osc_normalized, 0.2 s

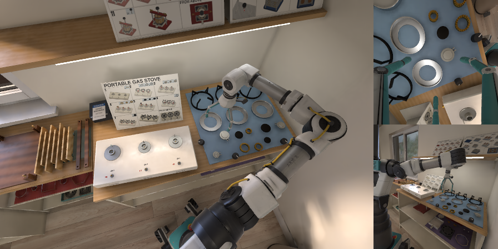R 403 -527 935, 0 1 -100, -20 98 1, 149, tips 0 -81 200, 70 40 200, -70 40 200. Base. Head -39 60. Camera 130 -53 1766, 38 -31 -87, -63 -77 0

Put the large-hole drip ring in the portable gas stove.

[-0.015, -0.250, -0.130, 0.002, 0.002, 0.008, -0.71, 0.000, 0.000, 0.000, 0.000, 0.000, 0.000, 0.000, 0.000, 0.000, 0.000, 0.000, 0.000, 0.000, 0.000]
